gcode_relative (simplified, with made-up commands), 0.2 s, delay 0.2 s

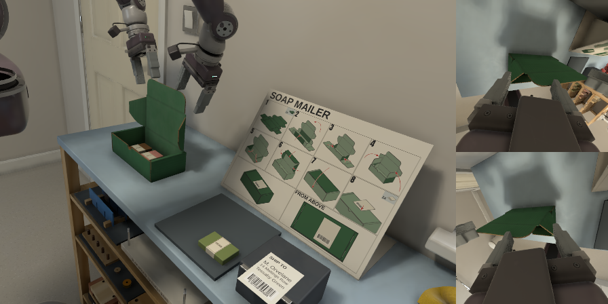R 528 -107 227, 0 42 -91, -1 -91 -42, 85. L 531 112 228, -2 -42 -91, 0 -91 42, 85. Base. Camera 0 -763 479, 66 62 -43, 72 -69 11

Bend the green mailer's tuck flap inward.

T1 G91 G1 X-9.7 Y0.4 Z-3.3
T2 G91 G1 X-10.5 Y0.1 Z-2.2 A0.2 B0.1 C0.0 S84.5
